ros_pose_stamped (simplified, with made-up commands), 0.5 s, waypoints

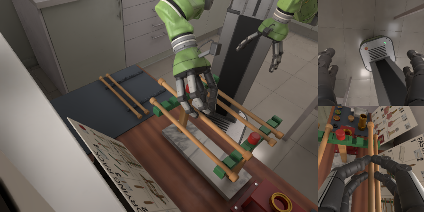R 746 35 283, 45 62 -64, 89 -35 30, 0, tips 18 -6 146, 18 7 146, -18 12 147, -18 -12 147. L 301 96 213, 7 -12 -99, -30 -95 10, 126, tips 18 74 147, 18 -74 147, -18 -74 147, -18 74 147. Base. Camera 1111 96 652, -62 -31 -72, -50 87 5
right_pose: {position: {x: 0.7458, y: 0.0347, z: 0.2829}, orientation: {x: -0.711, y: -0.560, z: -0.411, w: 0.116}}
right_gripper: {position: 0.0000}
right_thumb: {thumb_x: 0.0183, thumb_y: -0.0056, thumb_z: 0.1461}
right_index: {index_x: 0.0184, index_y: 0.0075, index_z: 0.1461}
right_middle: {middle_x: -0.0184, middle_y: 0.0123, middle_z: 0.1469}
right_ring: {ring_x: -0.0184, ring_y: -0.0124, ring_z: 0.1471}
left_pose: {position: {x: 0.3009, y: 0.0961, z: 0.2134}, orientation: {x: 0.986, y: -0.152, z: 0.042, w: 0.057}}
left_gripper: {position: 0.1261}
left_thumb: {thumb_x: 0.0184, thumb_y: 0.0740, thumb_z: 0.1466}
left_index: {index_x: 0.0184, index_y: -0.0741, index_z: 0.1465}
left_middle: {middle_x: -0.0184, middle_y: -0.0741, middle_z: 0.1465}
left_ring: {ring_x: -0.0184, ring_y: 0.0741, ring_z: 0.1465}
base: {forward: 0.0000, left: 0.0000, turn_left: 0.000}

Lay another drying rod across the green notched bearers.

right_pose: {position: {x: 0.7460, y: 0.0451, z: 0.2532}, orientation: {x: -0.710, y: -0.559, z: -0.413, w: 0.114}}
right_thumb: {thumb_x: 0.0183, thumb_y: -0.0031, thumb_z: 0.1450}
right_index: {index_x: 0.0184, index_y: 0.0041, index_z: 0.1446}
right_middle: {middle_x: -0.0184, middle_y: 0.0061, middle_z: 0.1447}
right_ring: {ring_x: -0.0184, ring_y: -0.0060, ring_z: 0.1449}
left_pose: {position: {x: 0.3008, y: 0.0947, z: 0.2135}, orientation: {x: 0.986, y: -0.152, z: 0.042, w: 0.057}}
base: {forward: 0.0003, left: -0.0002, turn_left: 0.000}
